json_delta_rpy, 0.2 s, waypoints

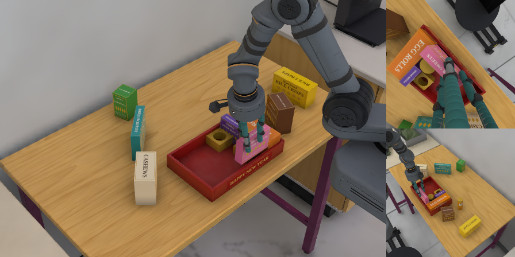R 428 147 130, 0 -21 -98, -100 0 0, 42. Base. Camera -321 1092 1216, 54 -52 -66, -68 -73 2

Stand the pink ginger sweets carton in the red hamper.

{"arm": {"position": {"x": -1.0, "y": -0.1, "z": -12.0}, "rotation": {"roll": 0.0, "pitch": -0.1, "yaw": 0.0}, "grip": 0.30}, "base": {"forward": 0.0, "left": -0.2, "turn_left": 0.0}}
